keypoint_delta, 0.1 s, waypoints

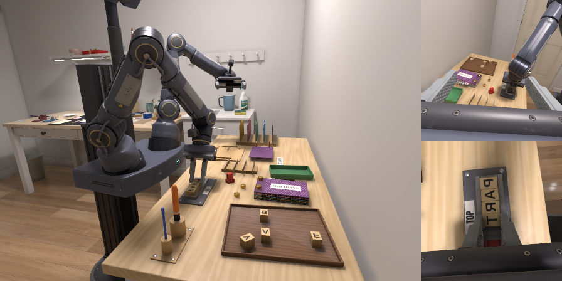R -61 358 752, -13 86 -50, -97 0 26, 27. L 89 70 1096, -1 16 -99, -100 -4 0, 110. Base. Camera 1172, -1 28 96, 100 4 0

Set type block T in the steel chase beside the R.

R500500500510501496489501502 L499500499501500501501499501 B500500500
